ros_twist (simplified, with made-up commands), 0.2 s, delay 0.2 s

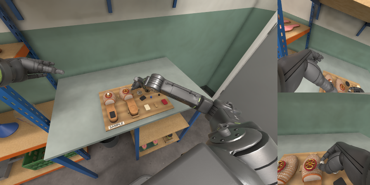R 561 -235 100, 34 53 -78, 84 -55 0, 1, tips 13 29 105, 13 50 105, 6 37 58, -9 35 51, -18 34 47. L 516 53 358, 20 -81 -55, -92 -34 18, 81, tips 13 10 103, 18 -89 104, 3 -89 105, -11 -90 102, -24 -88 86. Camera 124 -39 562, 60 -33 -73, -48 -88 0

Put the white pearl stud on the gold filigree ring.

right_twist: {linear: {x: 0.000, y: 0.000, z: 0.000}, angular: {x: 0.00, y: 0.00, z: 0.00}}
right_gripper: {position: 0.000}
right_thumb: {thumb_x: 0.000, thumb_y: 0.000, thumb_z: 0.000}
right_index: {index_x: 0.000, index_y: 0.000, index_z: 0.000}
right_middle: {middle_x: 0.000, middle_y: 0.000, middle_z: 0.000}
right_ring: {ring_x: 0.000, ring_y: 0.000, ring_z: 0.000}
right_little: {little_x: 0.000, little_y: 0.000, little_z: 0.000}
left_twist: {linear: {x: -0.002, y: 0.000, z: 0.001}, angular: {x: 0.00, y: 0.00, z: 0.00}}
left_gripper: {position: 0.081}
left_thumb: {thumb_x: 0.000, thumb_y: 0.000, thumb_z: 0.000}
left_index: {index_x: 0.000, index_y: 0.000, index_z: 0.000}
left_middle: {middle_x: 0.000, middle_y: 0.000, middle_z: 0.000}
left_ring: {ring_x: 0.000, ring_y: 0.000, ring_z: 0.000}
left_little: {little_x: 0.000, little_y: 0.000, little_z: 0.000}
